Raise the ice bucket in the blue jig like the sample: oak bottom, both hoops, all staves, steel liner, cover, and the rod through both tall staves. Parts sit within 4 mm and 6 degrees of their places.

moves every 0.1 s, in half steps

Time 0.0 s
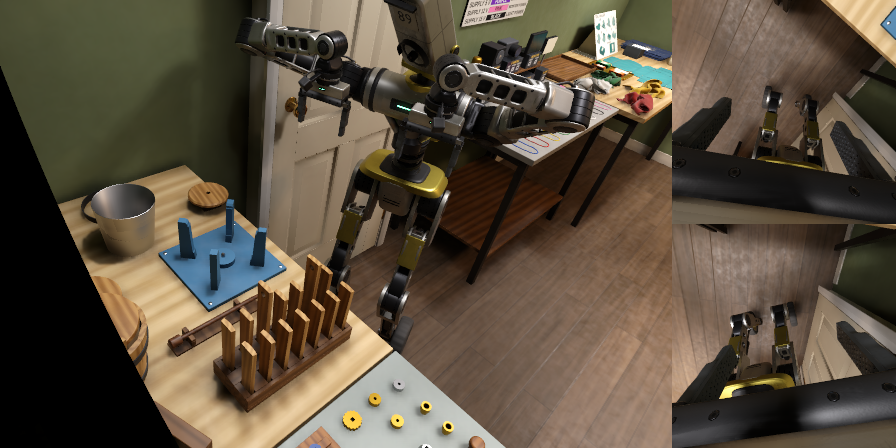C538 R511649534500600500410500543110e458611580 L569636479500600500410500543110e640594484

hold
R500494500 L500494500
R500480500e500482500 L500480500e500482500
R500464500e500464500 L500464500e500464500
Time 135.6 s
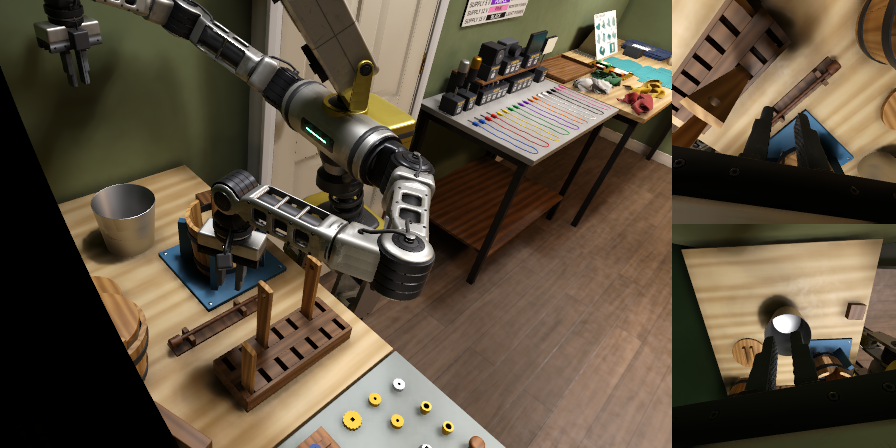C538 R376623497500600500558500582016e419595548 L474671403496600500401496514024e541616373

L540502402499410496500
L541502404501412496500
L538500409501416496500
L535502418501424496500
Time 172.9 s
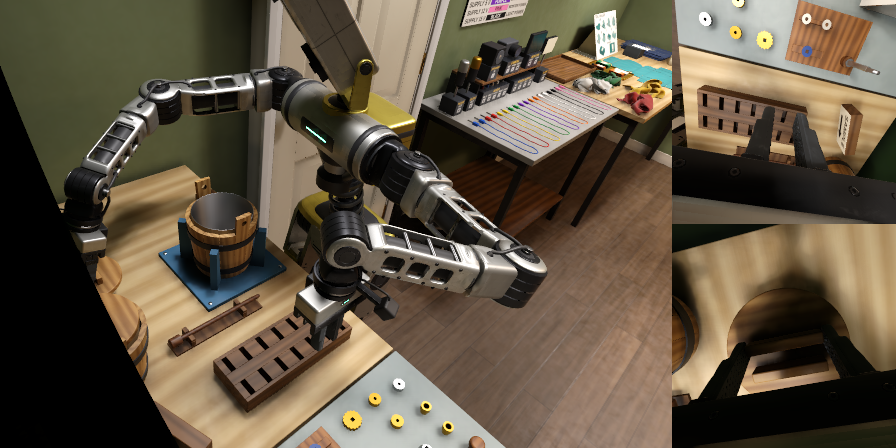C538 R391694425481596481429500570079e417630503 L517657367500600500428500430022e586621379

R536408532
R553418537e485446549
R565428541e489448548
R574440544502502499500
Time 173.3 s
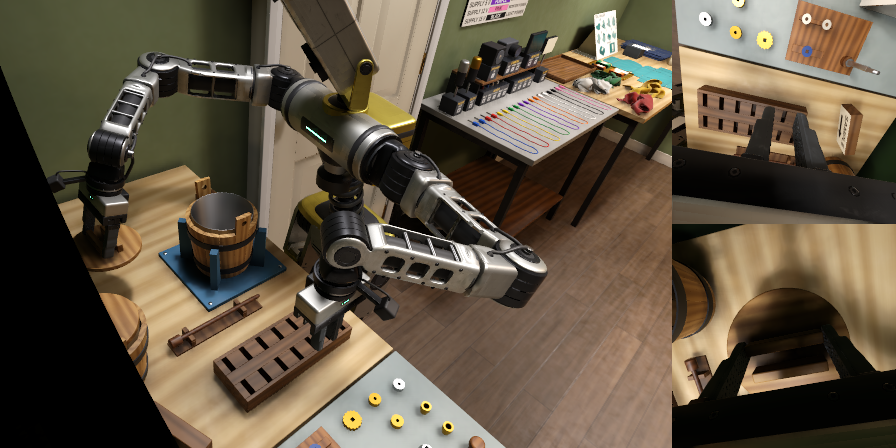C538 R402678433481596481429500571079e413618514 L517657367500600500429500430022e586621379

R581448544
R585452545
R586454547
R586454547
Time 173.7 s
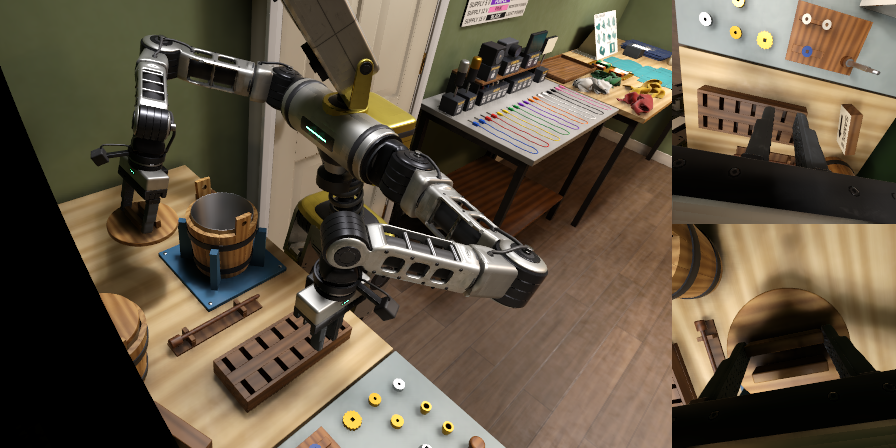C538 R420667443481596482430499571079e412611522 L518657367500600500428500430022e586621379

R585454545
R585454545499502498500
R585454545e509464514
R585454545e511460509
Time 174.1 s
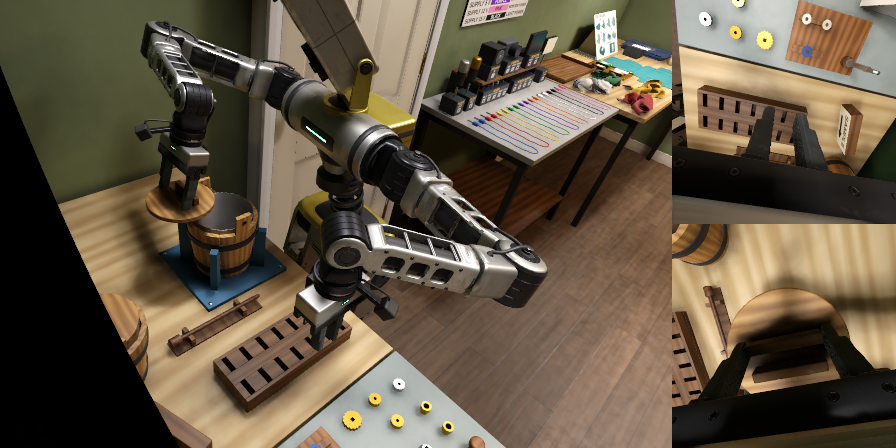C538 R438657453481596481430500572079e413605527 L518657367500600500429500430022e586621379

R585456545502500499500e511462502
R580466542e511466496
R572480537e510472492
R549506526
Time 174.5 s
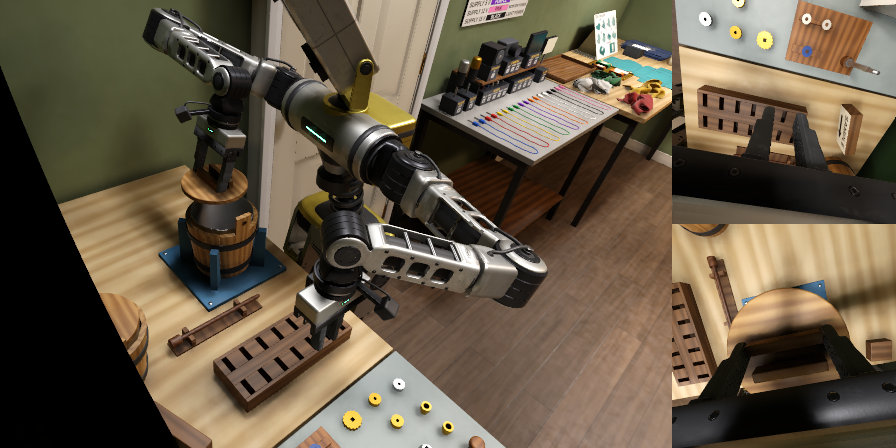C538 R453652462481596482430500572079e416598527 L518657367500600500429500430022e586621379

R526528514
R510524505
hold
R502500499
hold
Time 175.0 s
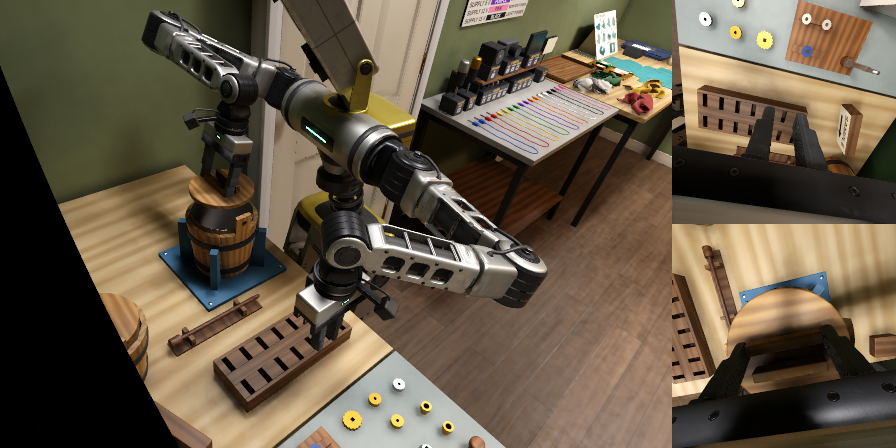C538 R456656463481597482430500572079e416599525 L518657367500600500428500430022e586621379

R500502500
R500516500
R500534500498500501500
R500544500
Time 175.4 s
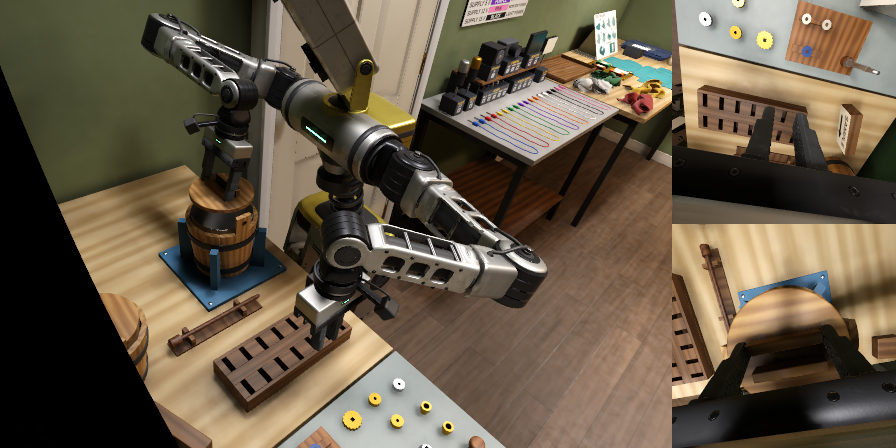C538 R455659463481596482430500572079e415601524 L518657367500600500428500430022e586621379

R500542500
R502534499
R502528499
R500522500
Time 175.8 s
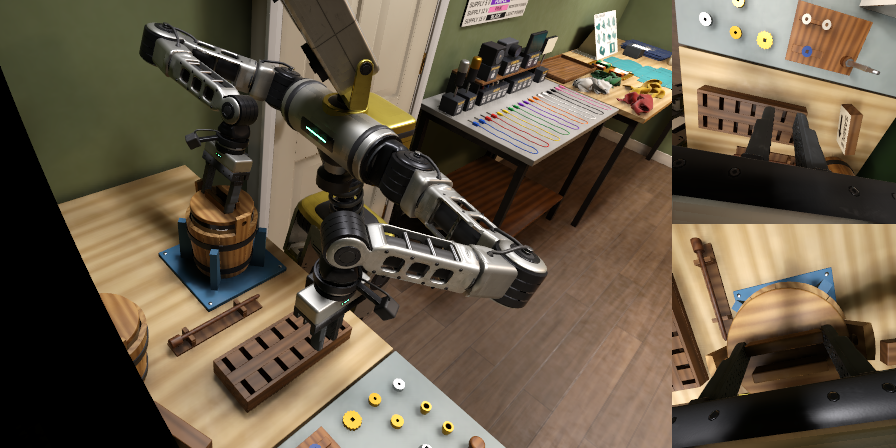C538 R456668463481596481430500572079e414605522 L518657367500600500428500430022e586621379

R501518502
R501510502
hold
R500500500
hold
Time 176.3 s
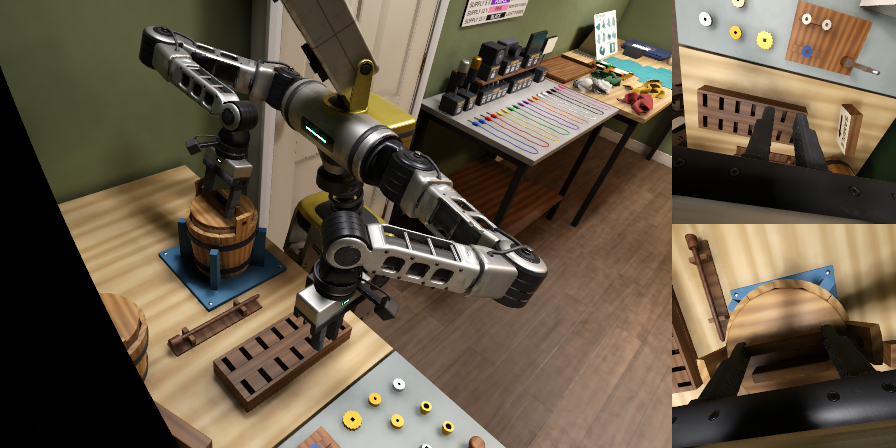C538 R456670463481596481430500572079e413606522 L518657367500600500428500430022e586621379

R500502500500500500514
hold
R499500498
hold
R500496500
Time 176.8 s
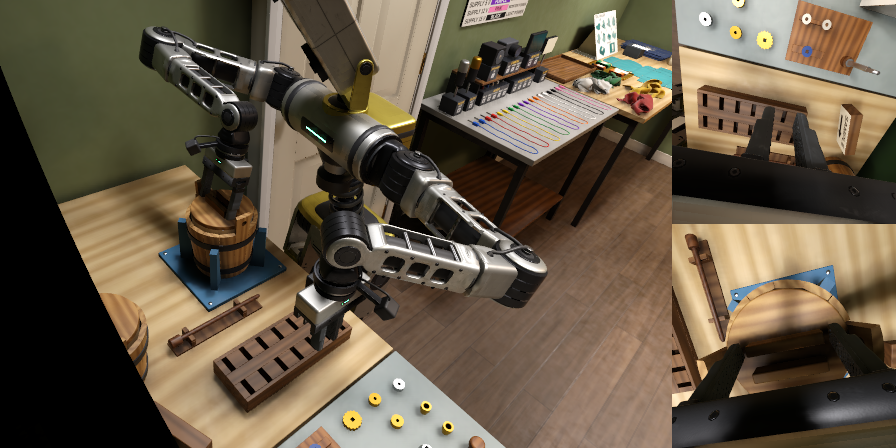C538 R456670463481596481430500572093e413606522 L518657367500600500429500430022e586621379

R497474499e504480507
R493456492500500500460e509470508
R483460463500500500460
R476480436500500500460
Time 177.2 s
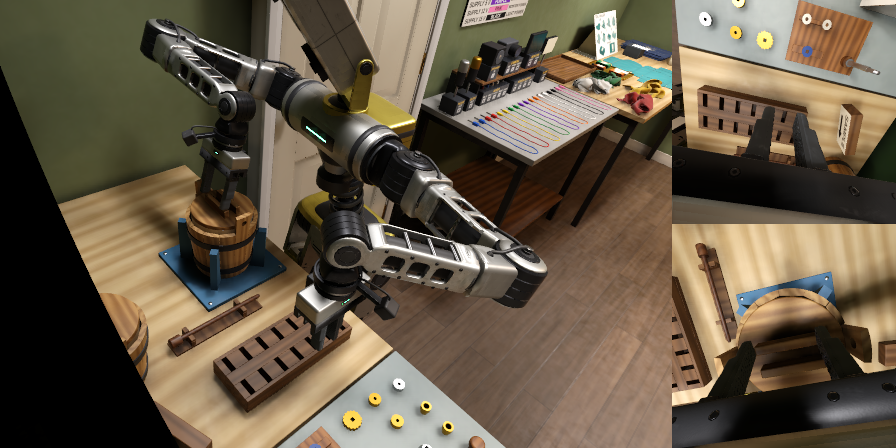C538 R455664462481596481430500572066e415602522 L518657367500600500428500430022e586621379

R479508414500500500485
R487532405
R490542404
R490542404
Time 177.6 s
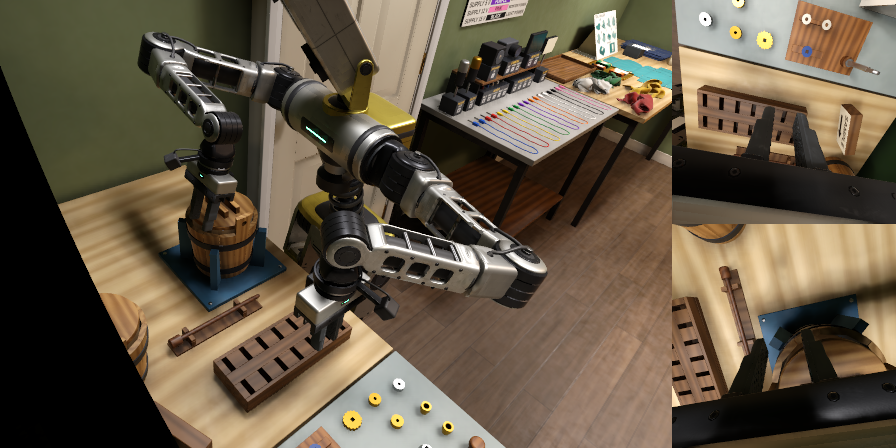C538 R451668441481597482430500572038e417606507 L518657367500600500429500430022e586621379

R492542401
R492542401
R490544402
R491548406500500500500
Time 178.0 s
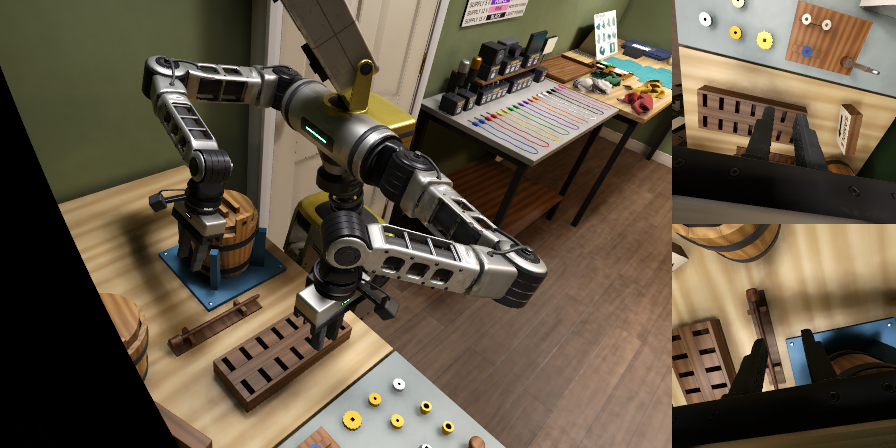C538 R449676422481597482430500572038e424613492 L518657367500600500428500430022e586621379

R492556414
R494566426
R494574445
R496576463
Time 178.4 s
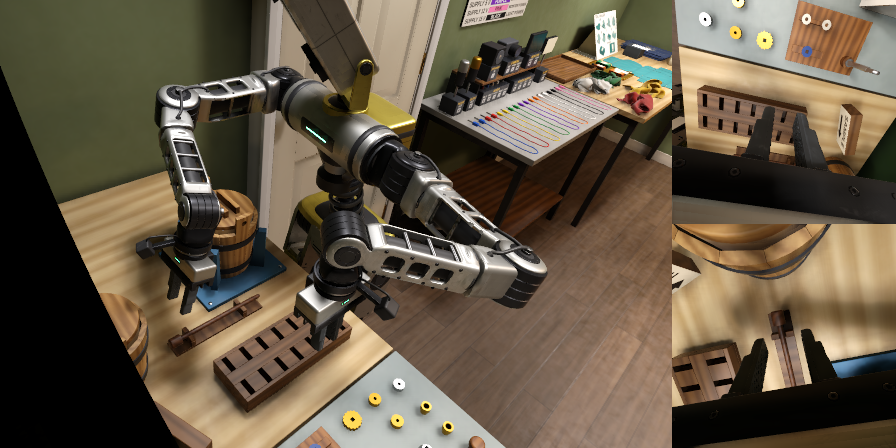C538 R448690404482597483430499572038e433623480 L518657367500600500428500430022e586621379

R497570480
R501558489
R501534497
R500512500
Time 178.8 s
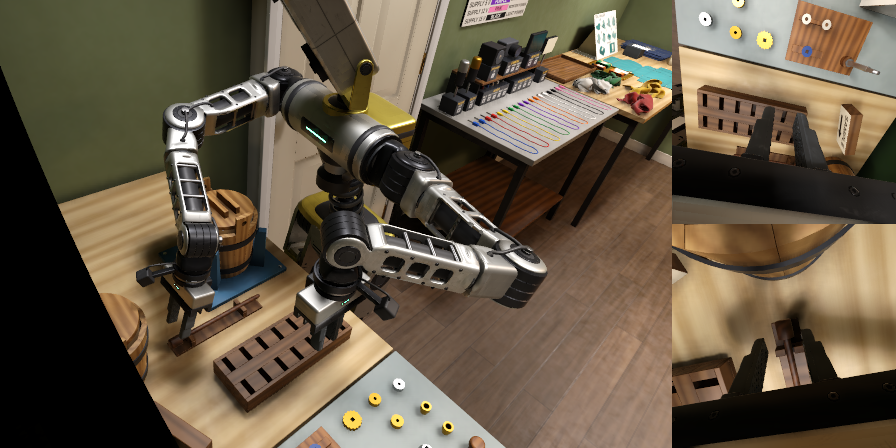C538 R448702401481597482430500572038e436630477 L518657367500600500428500430022e586621379

hold
hold
R497522497500502500500
R494542494
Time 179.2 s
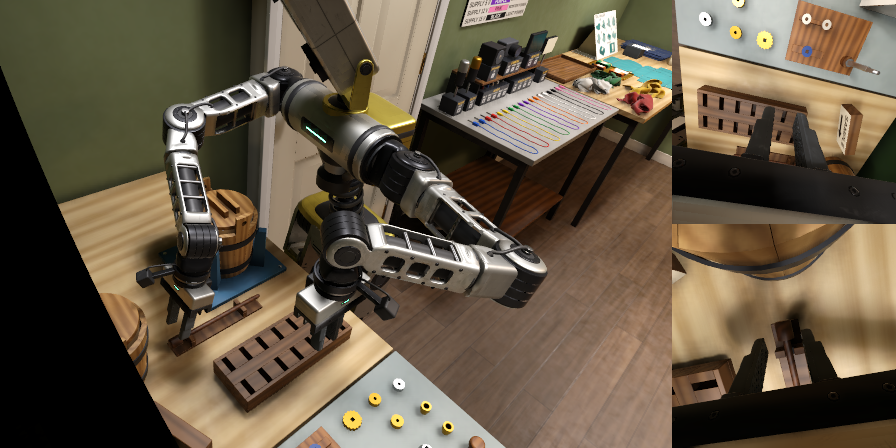C538 R447704401481597482431500572038e437631477 L518657367500600500428500430022e586621379

R491548492
R491538492
R497522497
R500508500500500500462
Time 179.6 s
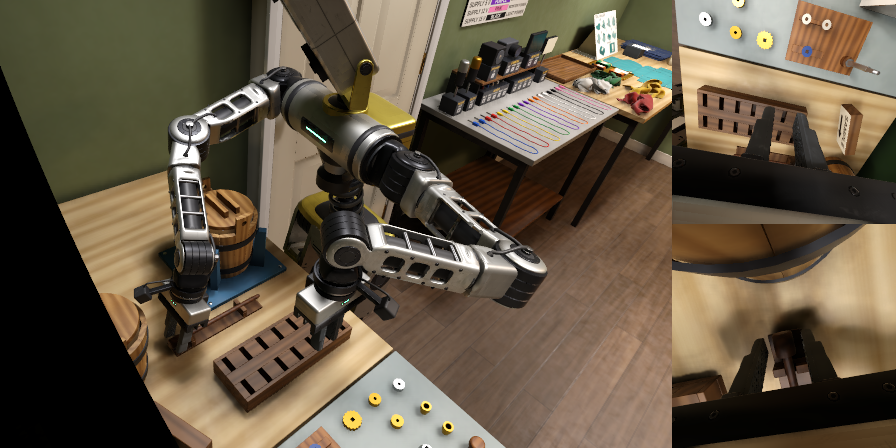C538 R446712399481597482431500572038e439636475 L518657367500600500429500430022e586621379

hold
hold
hold
R500496500
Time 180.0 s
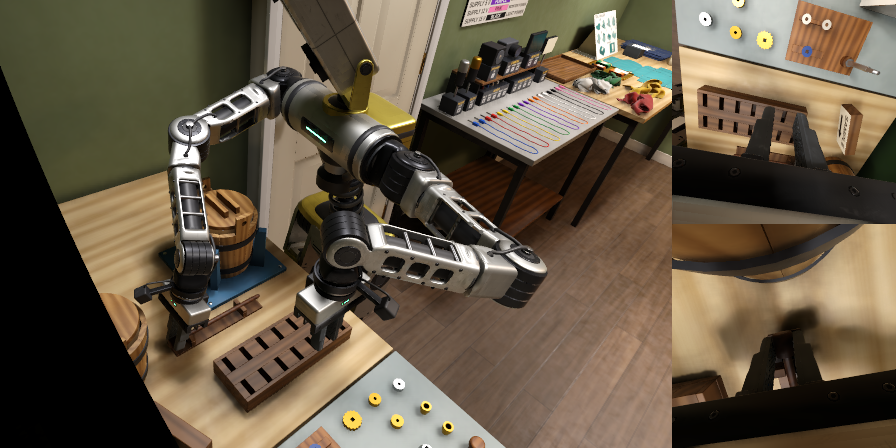C538 R446712399481597482431500572020e439636475 L518657367500600500429500430022e586621379

R500474500
R500446500500502500500
R498424501500510500500
R498412501500520500500
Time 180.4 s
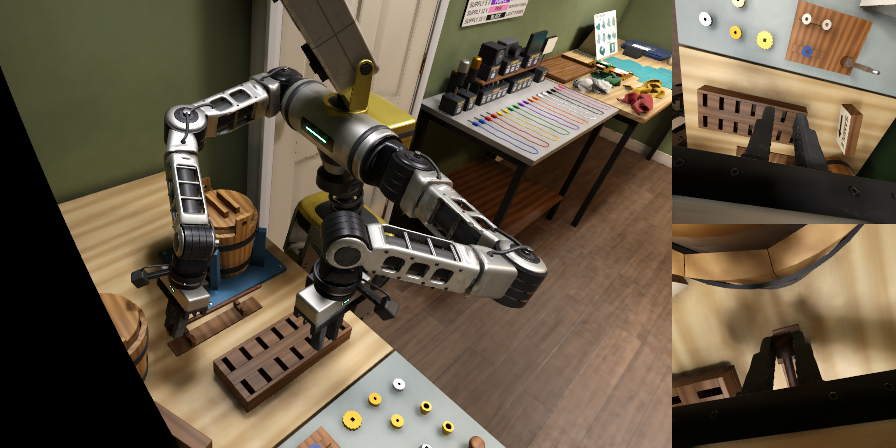C538 R446702399480597483433500574020e437630476 L518657367500600500429500430022e586621379

R497402503500526500500
R494396508500532500500
R487396524500536500500
R476406542502538499500
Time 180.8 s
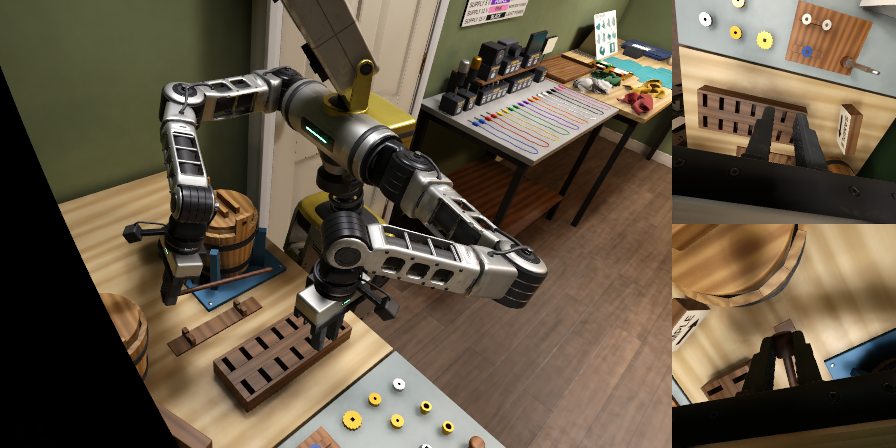C538 R444678403476596488455500589020e436618477 L518657367500600500429500430022e586621379

R461428564502540499500
R450452583500540500500
R445474593500536500500
R443488598501532497500
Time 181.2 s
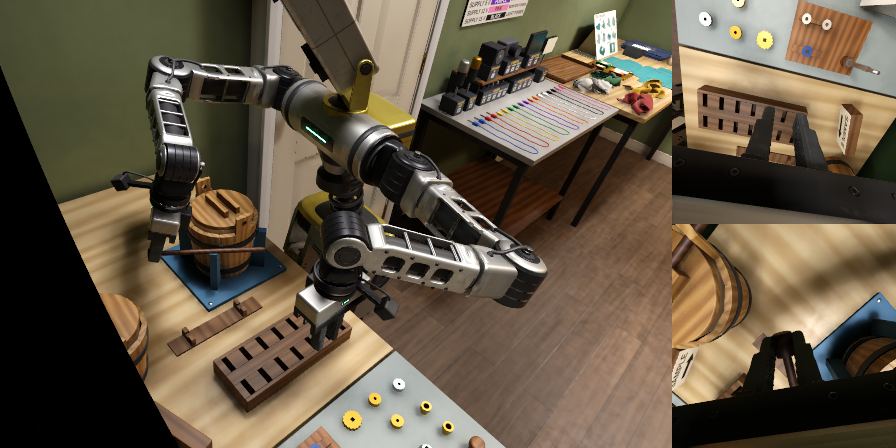C538 R433668421474596494481501598020e426610490 L518657367500600500428500430022e586621379

R443494598501532497500e454484583
R443496598502532499500
R443496598503532501500
R443496598502530499500
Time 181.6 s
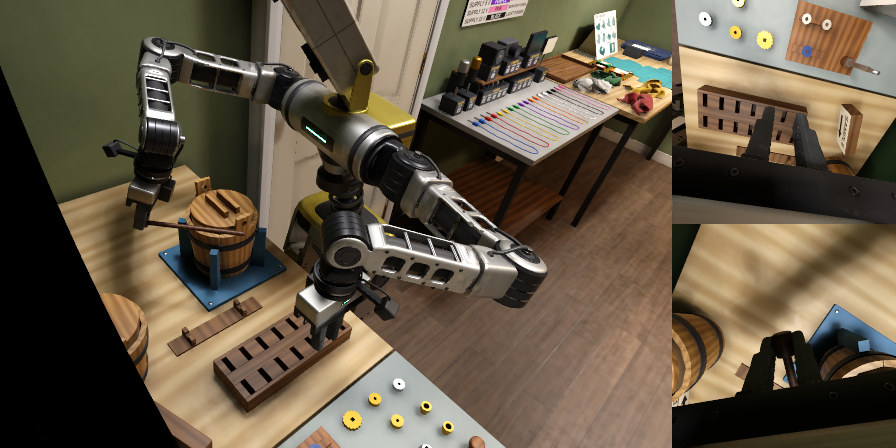C538 R420667441474597501505500600020e417608508 L518657367500600500429500430022e586621379

R443494598500530500500
R443494598500532500500
R443494598502532499500
R443494598502532499500
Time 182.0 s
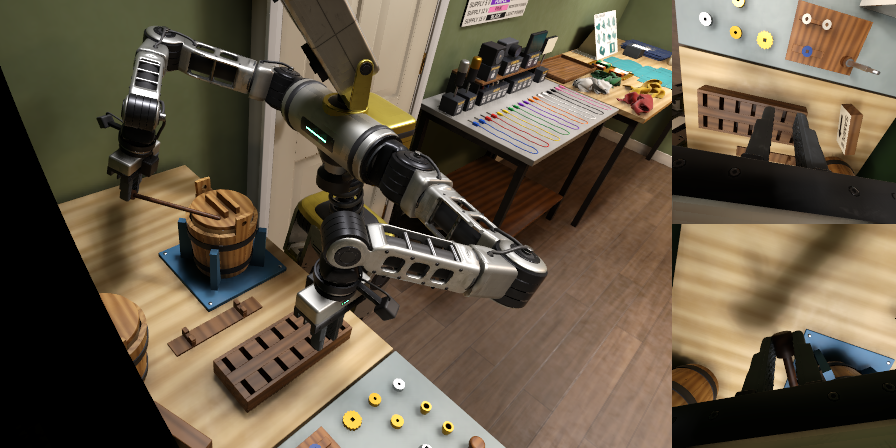C538 R407666462475597507528500596020e412608528 L518657367500600500429500430022e586621379

R444494597500532500500e501500584
R444494595500530500500
R444494595502530499500
R443494598502532499500
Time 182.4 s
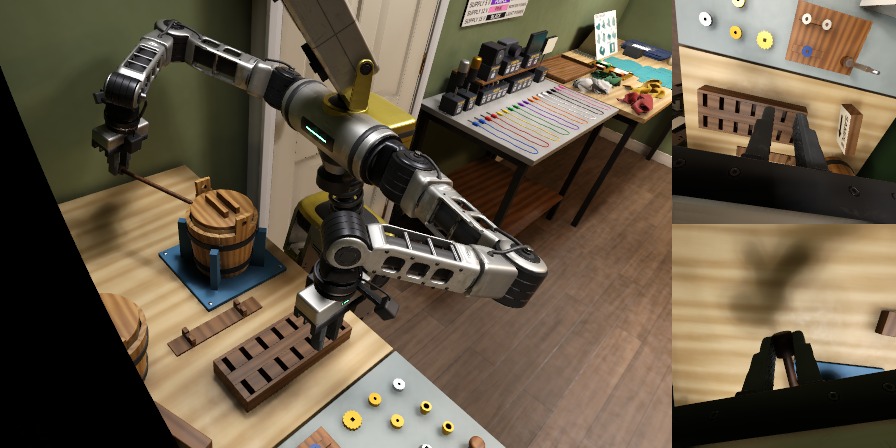C538 R395664483478597512549500587020e413609546 L518657367500600500429500430022e586621379

R443492598501532502500
R446494595501530502500
R449502587500528500500
R454512577502524499500
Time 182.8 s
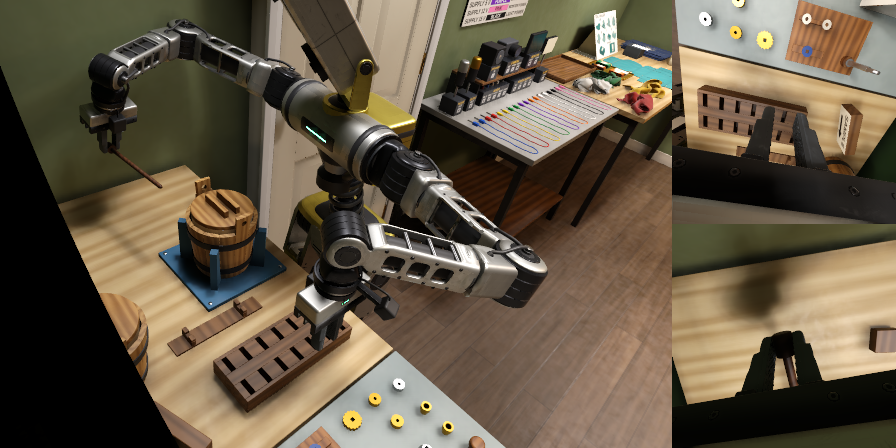C538 R384664500480597516565501576020e416613560 L518657367500600500429500430022e586621379

R471530552502516499500
R486540526500508500500e505510513
R494528508e501502504
hold
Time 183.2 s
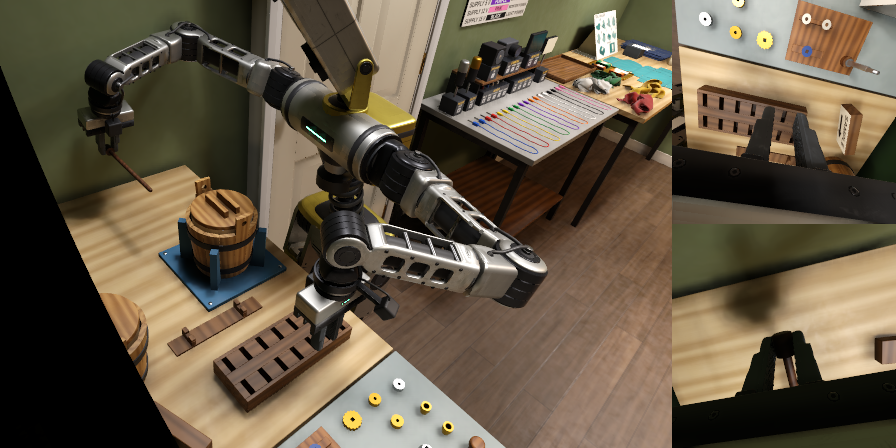C538 R380670508482597518571500570020e418615564 L517657367500600500428500430022e586621379

hold
hold
B495500500
B483500500
B468500500
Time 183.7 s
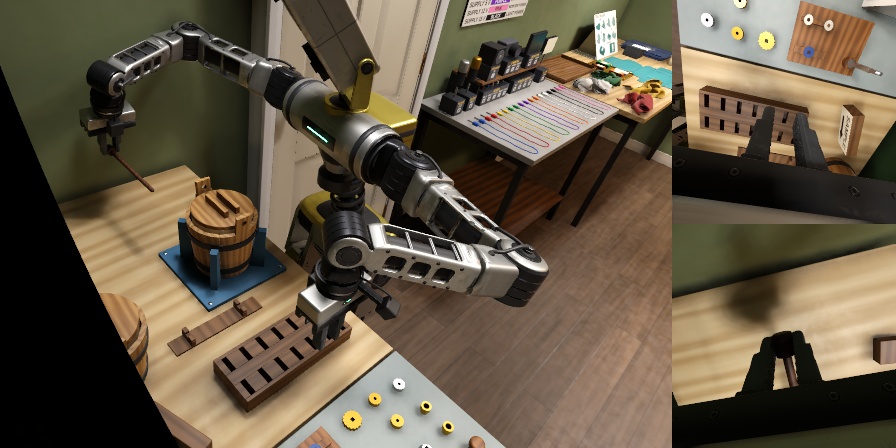C538 R381671509483597518571499570020e420615566 L519658368500600500429500430022e589621381

B455500500
B450500499
B453500499
B465500500
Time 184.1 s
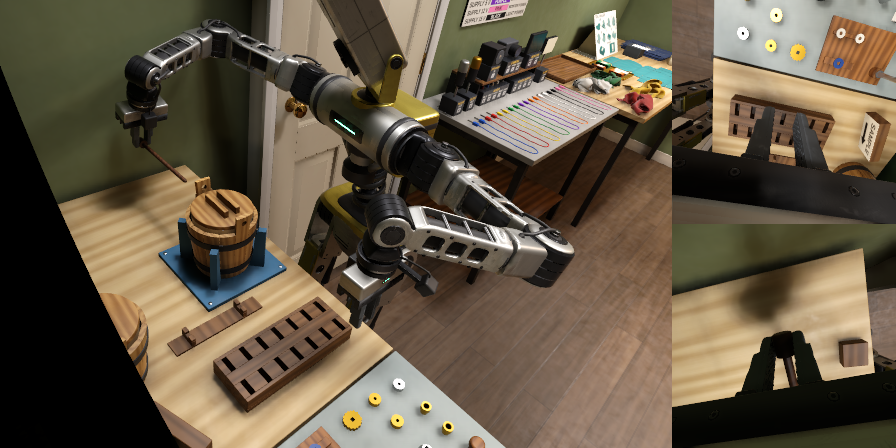C538 R398670522482597518571500570020e435615578 L535657382500600500428500430022e604621393

B481500500
hold
R497502497502502499500
hold
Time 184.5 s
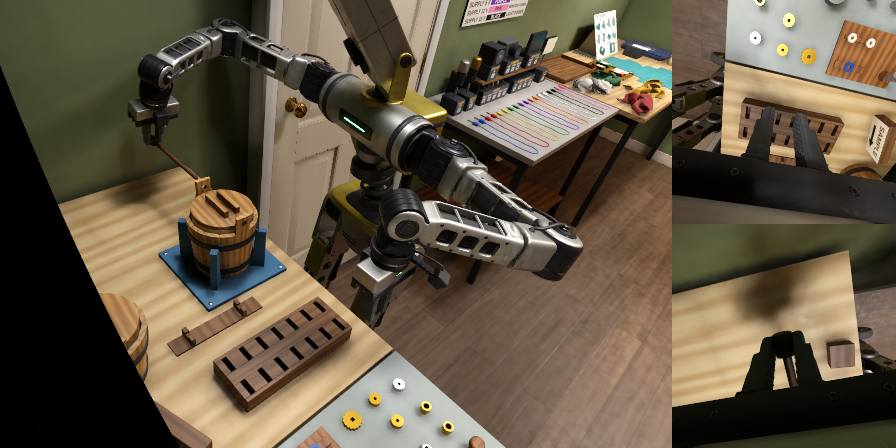C538 R401670525482597519572500570020e439615581 L539657384500600500428500430022e608621396

R500500500500500500500
hold
R500500500
hold
hold
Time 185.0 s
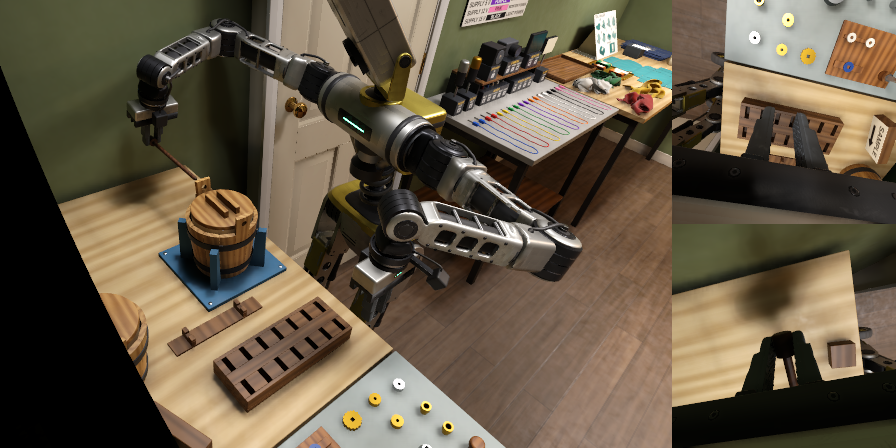C538 R401670525482597519572500570020e439615581 L539657384500600500428500430022e608621396

R511500490
R523502480
R526504476500502500500
R524502477
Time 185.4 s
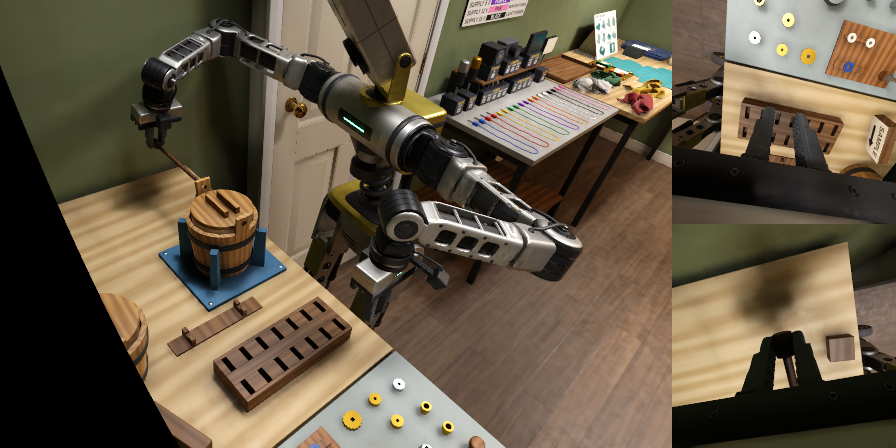C538 R405670521482597519572500569020e438615579 L539657384500600500428500430022e608621396

R522502478
R520500478
R518500479
R520500478
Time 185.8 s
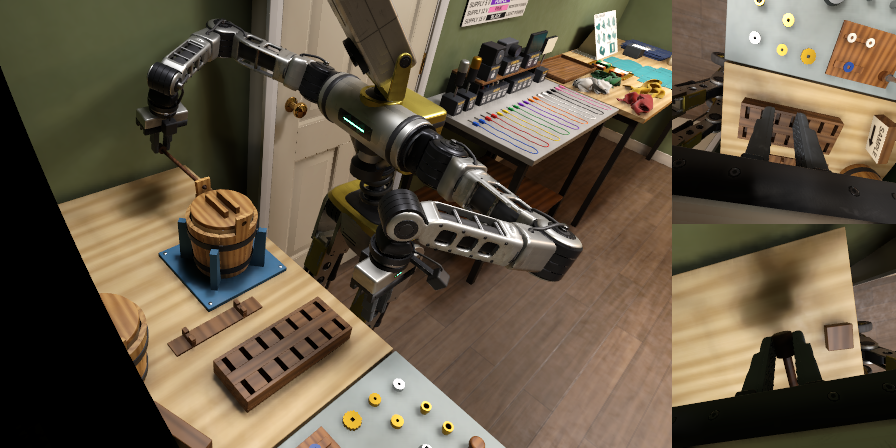C538 R409671517482597519572500569020e437614576 L539657384500600500428500430022e608621396

R529500469
R540500457
R546500450
R548500448e490486457
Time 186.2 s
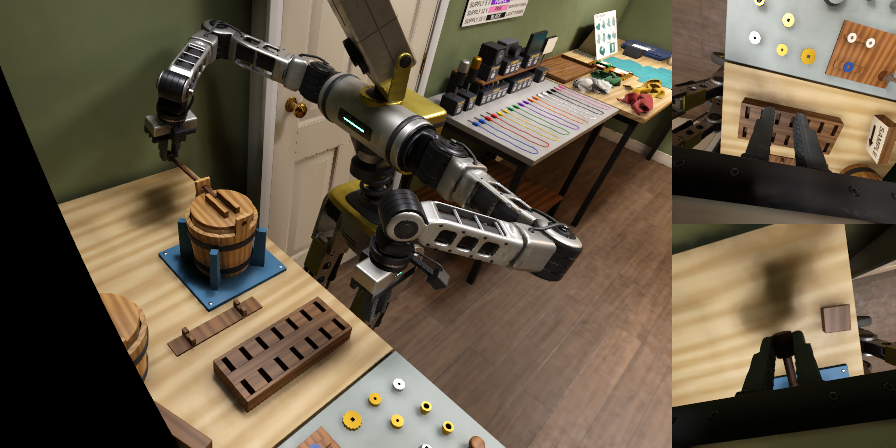C538 R417671509482597519572500569020e435613570 L539657384500600500428500430022e608621396

R550500447
R550498447
R546500450
R541500454
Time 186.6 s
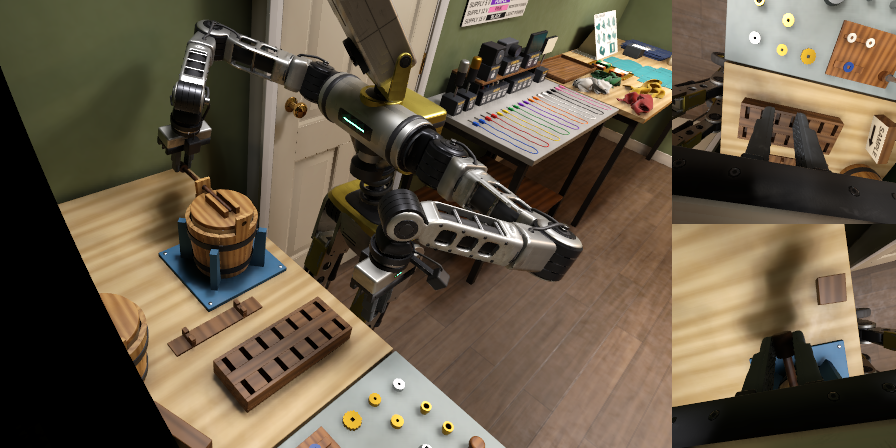C538 R428670498482597519572500569020e434611559 L539657384500600500428500430022e608621396

R534500463
R526500472
R523500475
R521500476
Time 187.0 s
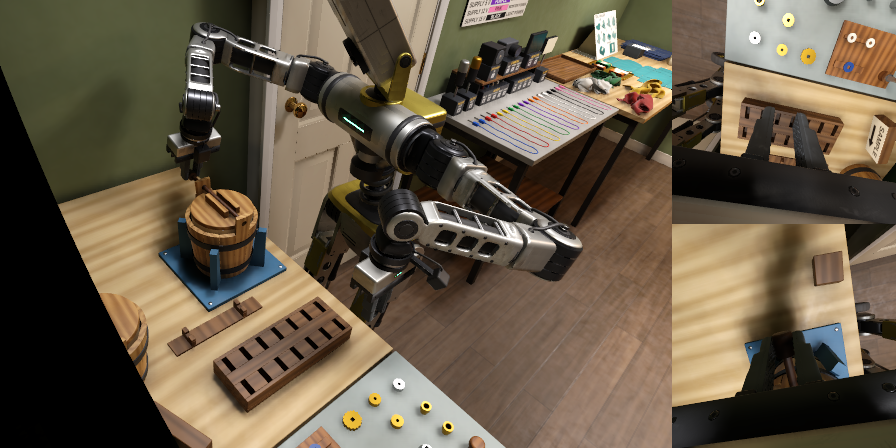C538 R434671492482597519572500569020e433610551 L539657384500600500428500430022e608621396

R522500478
R522500478
R522500478
R520500478
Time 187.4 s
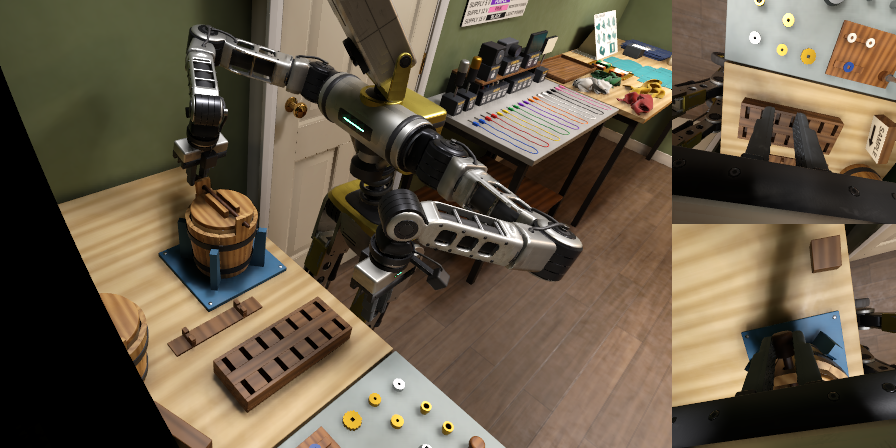C538 R439671486482597519572500569020e433610546 L539657384500600500428500430022e608621396

R512500485e503490484
Re502490495
hold
hold
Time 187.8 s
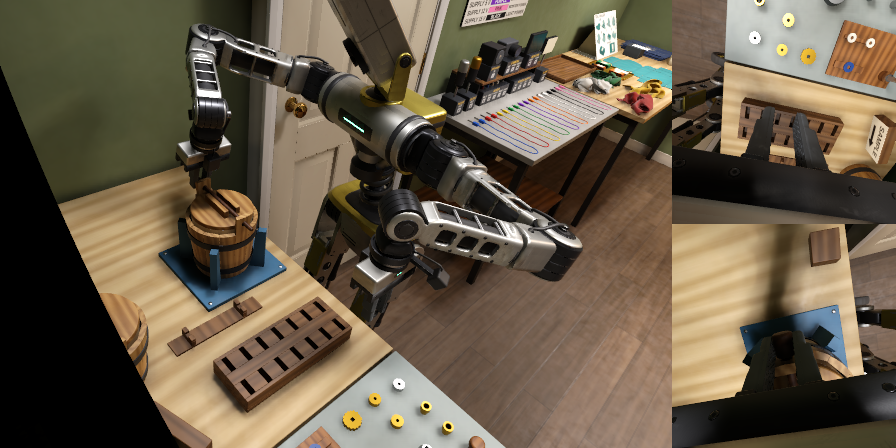C538 R441671484482597519572500569020e434608544 L539657384500600500428500430022e608621396

hold
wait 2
R499500503500500500516
hold
R500500500
